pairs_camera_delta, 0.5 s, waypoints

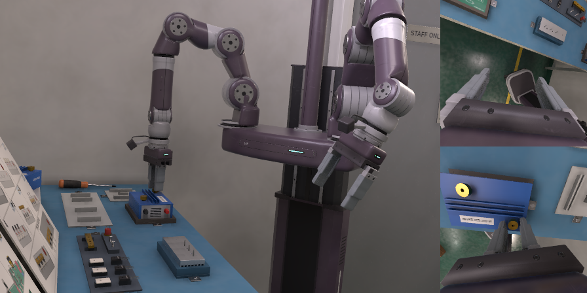R -204 124 1572, -8 99 13, -61 -15 78, 28. L 236 93 1030, -50 85 17, -39 -39 83, 94. Base. Camera 431, 7 -99 -14

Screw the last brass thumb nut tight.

R: position x=+0 y=+1 z=+0 rotation rx=+3.4 ry=-37.8 rz=-5.2 | base forward=+0 left=+1 turn_left=+0.0
